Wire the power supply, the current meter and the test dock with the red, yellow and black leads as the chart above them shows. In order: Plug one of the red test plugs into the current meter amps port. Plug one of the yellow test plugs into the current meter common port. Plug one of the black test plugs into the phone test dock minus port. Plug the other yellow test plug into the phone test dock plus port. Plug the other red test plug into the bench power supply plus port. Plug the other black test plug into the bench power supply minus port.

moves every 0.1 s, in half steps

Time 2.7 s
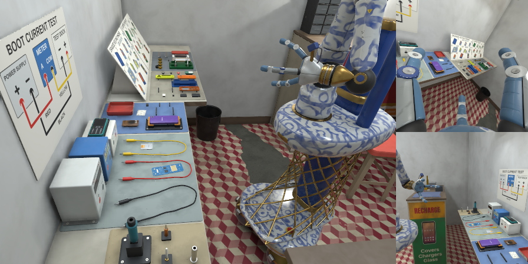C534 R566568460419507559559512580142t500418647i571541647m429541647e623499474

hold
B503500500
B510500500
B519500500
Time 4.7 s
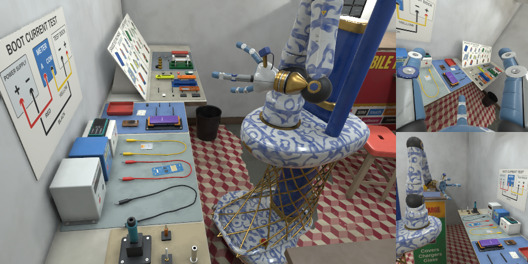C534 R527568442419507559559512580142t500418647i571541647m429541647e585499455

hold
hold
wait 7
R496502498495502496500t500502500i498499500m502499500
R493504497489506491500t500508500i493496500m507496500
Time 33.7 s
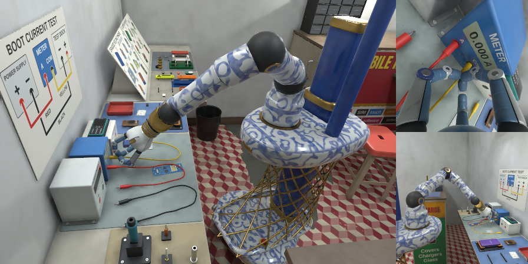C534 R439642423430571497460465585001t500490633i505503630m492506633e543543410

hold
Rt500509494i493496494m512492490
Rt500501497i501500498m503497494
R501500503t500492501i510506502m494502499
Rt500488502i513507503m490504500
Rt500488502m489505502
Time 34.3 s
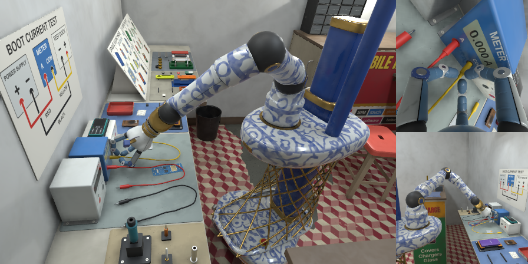C534 R439642424430571497460465585018t500482634i514508632m486508632e543543410

Rt500495500m494503501
Rt500499499
Ri501501500
Rt500500499
R498500499
R498498499
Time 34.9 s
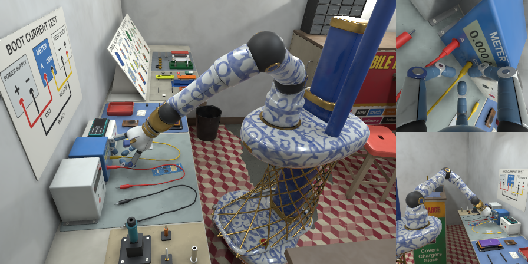C534 R439642424430571497460465585026t500479632i518510633m482510633e543543410

R503496499
R509488499
R515480500500498500500
R520472493501494498500
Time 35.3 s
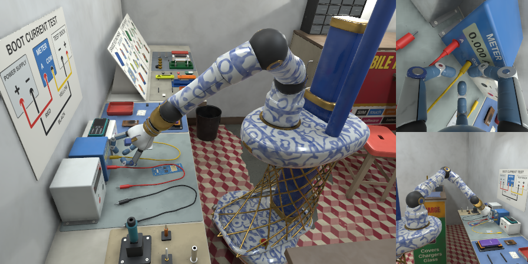C534 R441640423430571496460465584026t500479632i518510633m482510633e544540410

R527466481500488496500e516450529
R534466460500480494500e515444537
R537472442501472492500e512446540
R540482426502466490500e507454540
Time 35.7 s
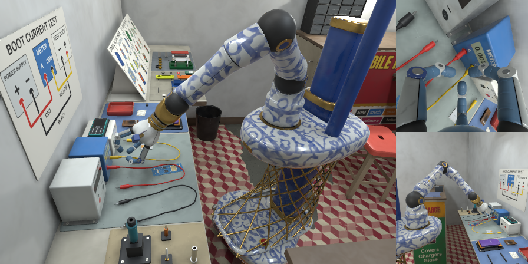C534 R447634415434574488447466578026t500479632i518511633m482510633e548530416

R541492418502466490500e499464539
R542502416504464491500
R538516420505464489500
R533532431505466489500
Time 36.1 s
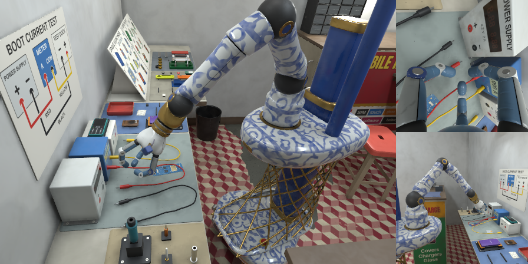C534 R456635398444579475428469561026t500479632i518511633m482510633e547525422

R525542445504468491500
R520542463503474493500
R511534479502484494500
R505522487499490497500
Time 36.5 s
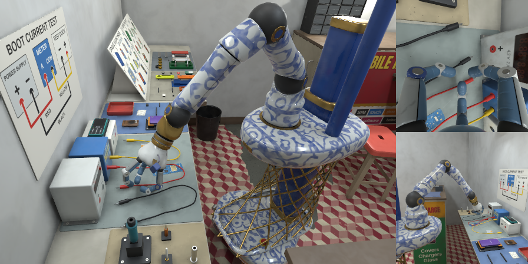C534 R460643389454583468416471547026t500479632i518511633m482510633e543529421

hold
hold
hold
hold
hold
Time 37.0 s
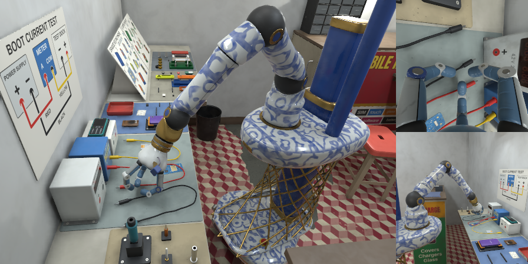C534 R460644388455583466415472545026t500479632i518511633m482510633e542530420

R496504498500504500500
R491508496500510500500
R482516490501518498500
R475520487501522498500t500503501i497498500m503499500
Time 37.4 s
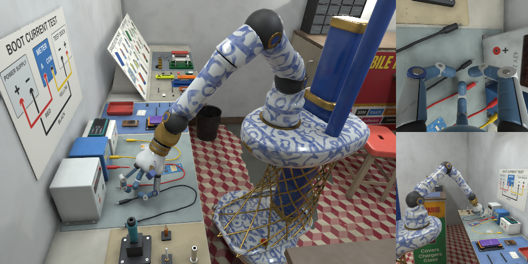C534 R458647387453583471419472552026t500479632i518511633m482510633e541532419

R475524487500522500500t500505501i496497500m504497500
R479524489500518500500i496497500m504497500
R488520493500512500500t500504500i495497500m505497500
R493514497t500504500i495498500m505498500
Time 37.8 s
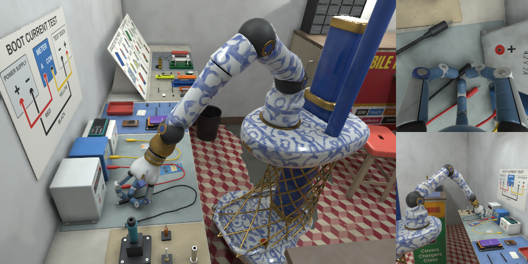C534 R454651386450583476426472561014t500484633i513507633m487507633e538537418

R496510498t500504500i495498500m505498500
R498508499t500505500i495497500m505497500
R500508500t500505500i499500500m505497500
R500510500t500501499i499499499m501499499
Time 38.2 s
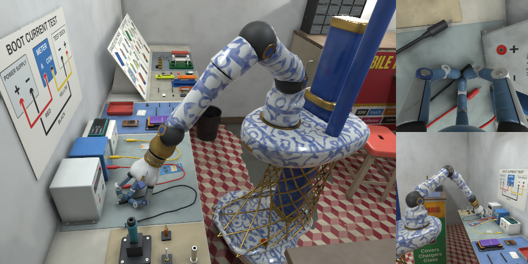C534 R454652385449583476426472561008t500488634i511507633m491506634e538539417

R498512499t500504496i494496496m505497495
R498512499
hold
R500508500
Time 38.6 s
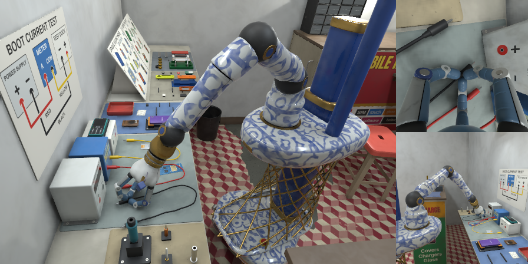C534 R454652385449583476426472561007t500488633i510506631m491506633e538539416

R499502502i495497499
R498490504500500500500
R498470510498502504500i497499500
R498452521496506509500m505496496
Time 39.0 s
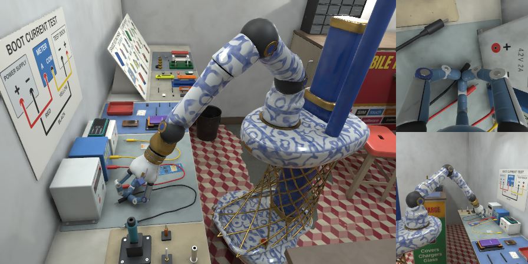C534 R453648387447582476427471562004t500489632i507504631m492506632e539537417

R500440537495510513500
R495438552494512515500t500504497i498499499m506495495
R492450570493514517500t500505497i495497497m507495495
R488464586495516517500i494496496m508495494
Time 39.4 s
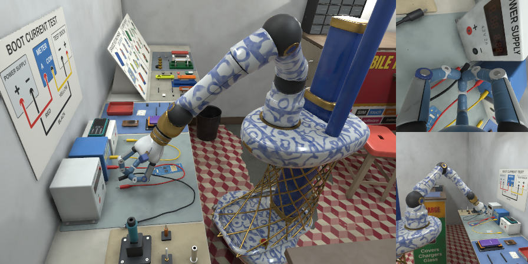C534 R452637399437574478436467570002t500489632i506504630m492506632e550533412

R488480597496518516500t500506496m508494494
R486494605497518512500t500507496i494497496m509494493
R485502609499518508500m510493493
R485502609500516506500t500508495i493497495m511493492
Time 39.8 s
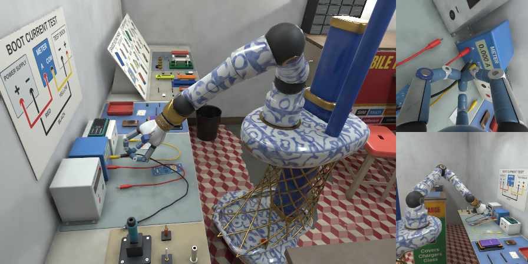C534 R449634421429569484448464577001t500490632i505503630m492506633e552537408

R486506607501516503500t500507496i494497496m510493493
R485508602500516500500m510493492
R484516589501516498500t500507495
R484522569502512496500
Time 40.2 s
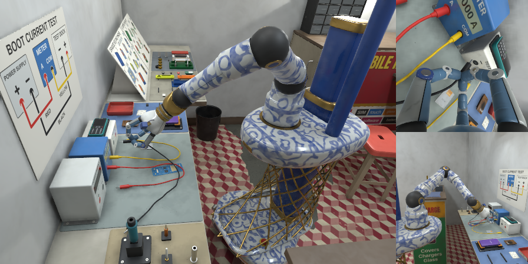C534 R446637441428569492456464582001t500490633i505503630m492506633e544540410

R484526543502508496500
R484524523501506498500
R488516508
R493510501
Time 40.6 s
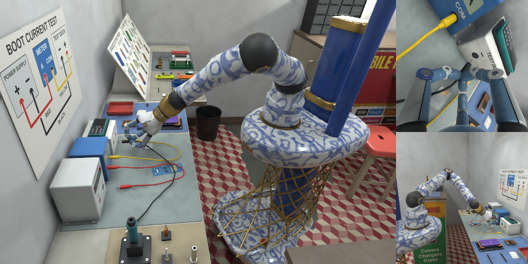C534 R444641446429570495459464584001t500490633i505503630m492506633e539544412

hold
hold
hold
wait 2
R496500498
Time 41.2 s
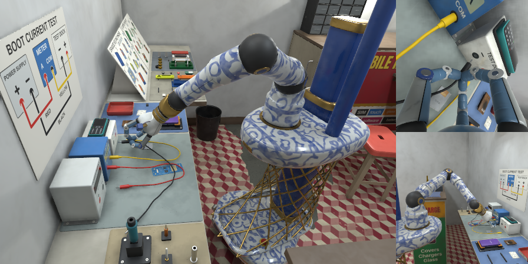C534 R443642446429570495459464584001t500490633i505503630m492506633e539545411

R494500498500502500500
R490500498501504498500
R486498496501504498500
R484498497500504500500
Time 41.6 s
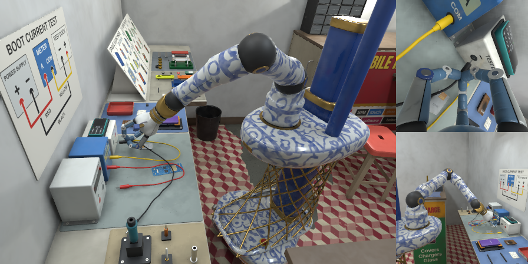C534 R441642445429570497460464585001t500490633i505503630m492506633e538544412

R486500496
R486500496
R487500499
R489498500
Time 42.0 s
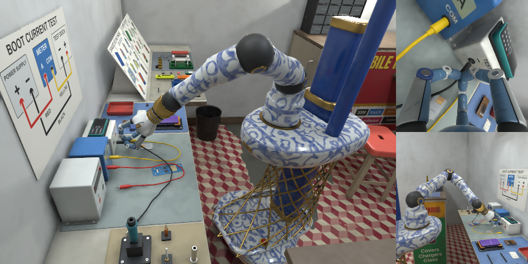C534 R439642445429570497461464585001t500490633i505503630m492506633e537545413

Rt500509494i492496494m512492490
R494500500i491495493m513491489
Rt500510493i490494492m514490488
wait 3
R496500500
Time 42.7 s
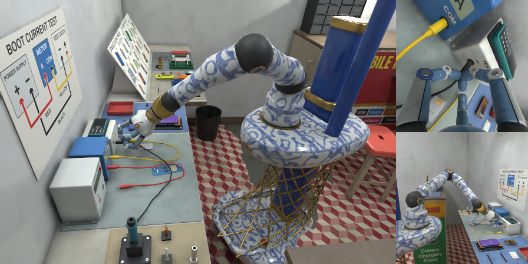C534 R438642445429570497461464585001t500490633i505502630m492506633e536545413

R492498499
R487498499
R482498497
R479500498
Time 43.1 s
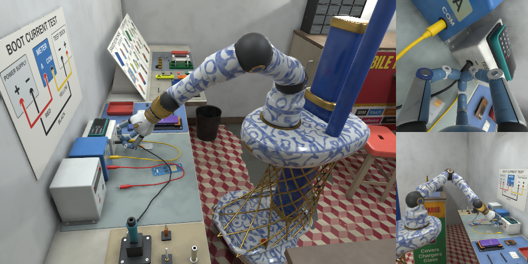C534 R437641444429570497461464585001t500489632i504502630m492505633e536545414

R477500497
R481502499
R481500499
R483500499
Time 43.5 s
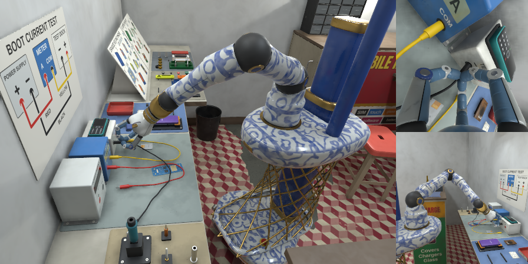C534 R436642444429571497461464585001t500489632i504501630m491505633e535545414

R487500499
R494500500
R500500500
R504500500
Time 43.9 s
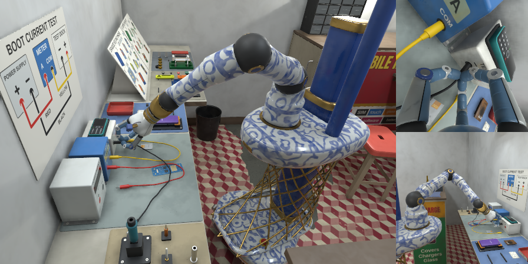C534 R436641444429570497461464585001t500489633i504502630m492505633e535545414

R506500500
R506500502t500510494i492496494m513492490
R506500502t500511493i491495492m514491488
Rt500511492i490495491m515490487
Rt500511492i489494491
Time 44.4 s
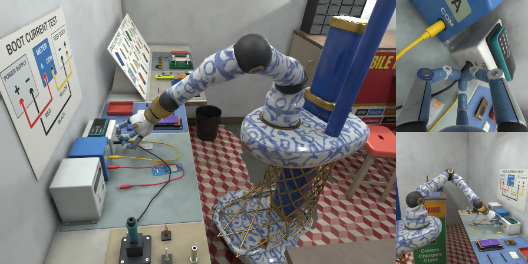C534 R437642444429570497461464585001t500490633i505502631m493506634e536545413

hold
Rt500506495i495497495m509493491
R502500501t500496498i505503500m498499496
Rt500490500i512507502m490504499
Rt500488501i513508502m489505499
Rt500492501i509506502m491505501
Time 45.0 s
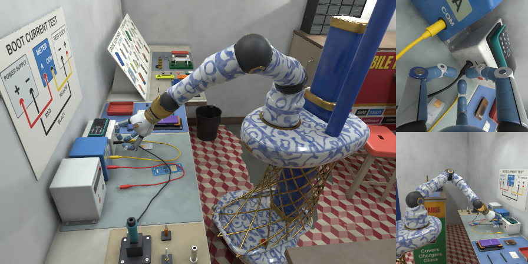C534 R437642444429570497461464585021t500480633i516509632m484509632e536545413

Rt500497500
Rt500500499
hold
hold
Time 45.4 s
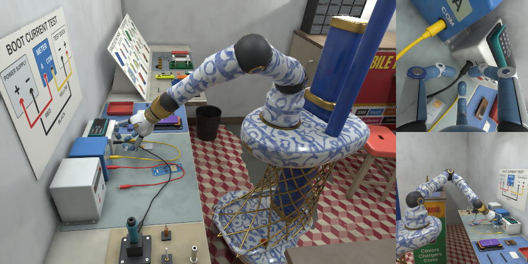C534 R437642444429570497461464585026t500479632i518511633m481511632e536545413

R500498500
R500496500m501499500
R504494502
R509486504499500497500
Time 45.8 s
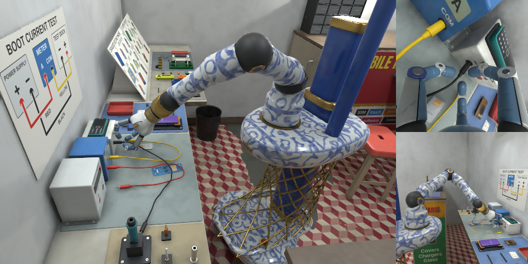C534 R438641445429570497461464585026t500479632i518511633m482510632e536545414

R517478507
R524470521500498494500
R529468534501496492500
R528482553501496487500e492448555
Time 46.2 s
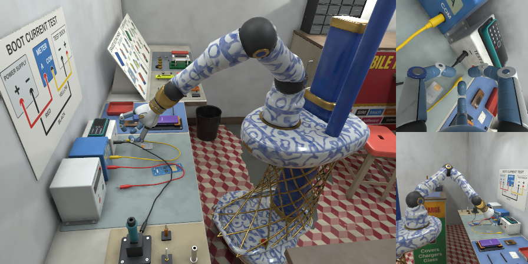C534 R443635450432573496458466584025t500479632i518511633m482510632e538537418

R526504561501494483500e476464562
R519526558501494481500
R516540546501494483500
R511538531501496487500
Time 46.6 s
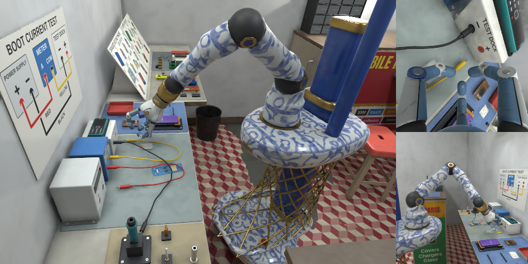C534 R447641461442581494451471582025t500479632i518511633m482510632e532533428

R507528518501496492500
R503516508500498496500
hold
hold
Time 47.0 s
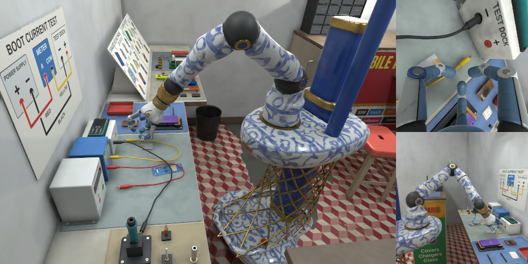C534 R448644462444583493449472582025t500479632i518511633m482510632e529535429

hold
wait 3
R494504498
R488510497501502498500t500503500i498498500m502499500
R482518497501504498500t500505500i496497500m504498500
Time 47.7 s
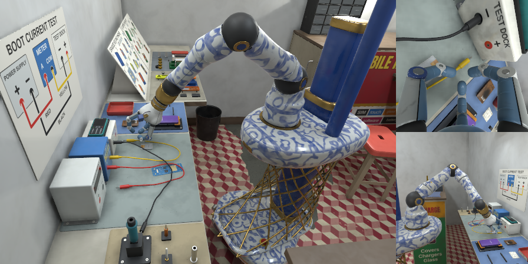C534 R446646462445583494450472582023t500481632i517510633m483510632e529536429

R478524495500506500500i496497500m504498500
R480524496t500504500i495498500m504498500
R486522496t500503500i495498500m504498500
R494516498t500504500i495498500m504498500
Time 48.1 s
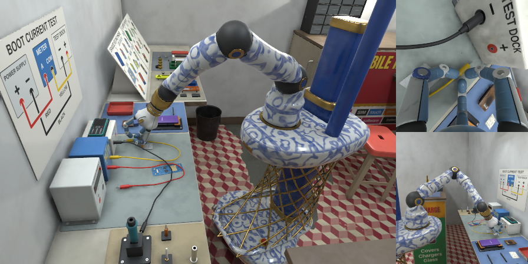C534 R443651461445583496452472583012t500486632i511507633m488507633e525541428

R498512499t500504500i495497500m504497500
R500508500t500504500i495497500m504497500
R500508500t500502500i500499500m500499500
R498510499t500503498i495497496m505497496
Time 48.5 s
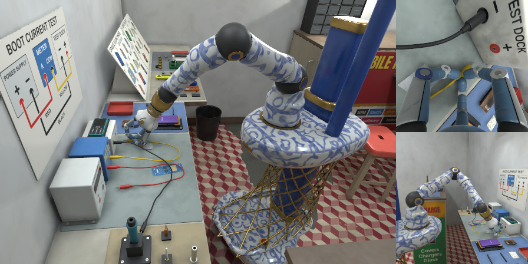C534 R443652461444583495452472583008t500488633i510506633m490506633e525542428

R498512499
R498512499
hold
R498506499
R498500499500500500500
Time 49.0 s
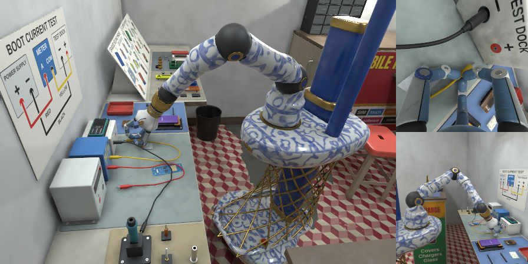C534 R443652461444583496452472583006t500488632i509505631m491506632e525543428

R498484499499500502500t500503498i496498500m503497498
R501464498500500506500
R506446496499502513500t500503497i499499500m504497497
R509438493499502517500t500505497i498499499m506496496
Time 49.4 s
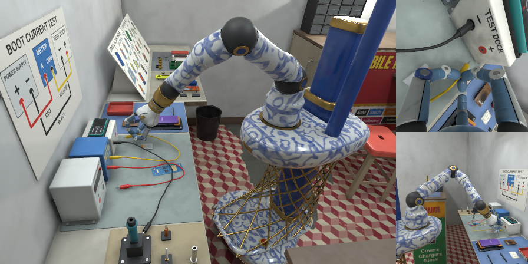C534 R443644460439579496454470584004t500489632i507504631m491506632e528539427

R508454490499502519500i497498499
R505476489499502519500t500505497i496498498m507495495
R498500490498500514500t500506496m507494494
R494516493500500511500i495497496m508493493
